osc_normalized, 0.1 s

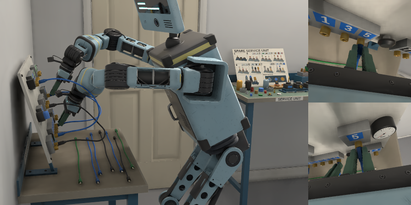R 643 -186 256, 51 0 -86, 0 -100 0, 13. L 610 -74 138, 49 -18 -85, 5 -97 24, 12. Base. Camera 612 1815 674, -22 -95 -23, -97 22 1

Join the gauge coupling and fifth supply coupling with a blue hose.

[-0.008, -0.001, 0.000, 0.000, 0.000, 0.000, 1.00, 0.000, 0.000, 0.000, 0.000, 0.000, 0.000, 1.00, -0.003, 0.000, 0.000]
